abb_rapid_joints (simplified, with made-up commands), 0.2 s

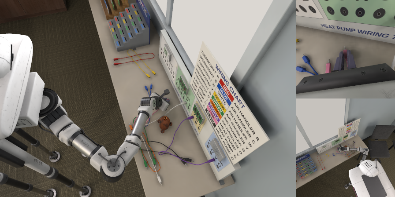R joints 51 85 -101 115 -126 44 39, 795 155 799, 55 45 -71, 63 -77 0, 11. Torso joints 569. Base. Camera 609 -462 1850, 6 52 -85, 99 -12 0
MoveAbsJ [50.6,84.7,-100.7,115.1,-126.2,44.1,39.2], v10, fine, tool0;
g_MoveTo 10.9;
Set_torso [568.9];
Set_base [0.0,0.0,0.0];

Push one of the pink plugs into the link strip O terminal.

MoveAbsJ [50.8,85.9,-99.4,115.8,-124.5,44.8,39.0], v30, fine, tool0;
g_MoveTo 0.0;
